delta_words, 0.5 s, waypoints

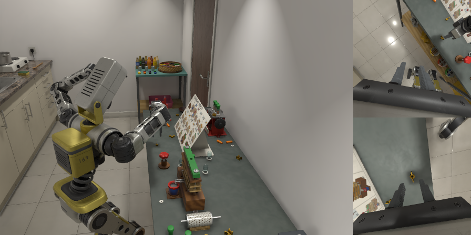R -116 826 1458, 0 100 -1, -99 0 -17, 38. L -428 579 1435, 20 95 23, 76 0 -65, 35. Base. Camera 911, 1 43 90, 100 -2 0

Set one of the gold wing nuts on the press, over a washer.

R left 1 down 71 cw 2 B500500500
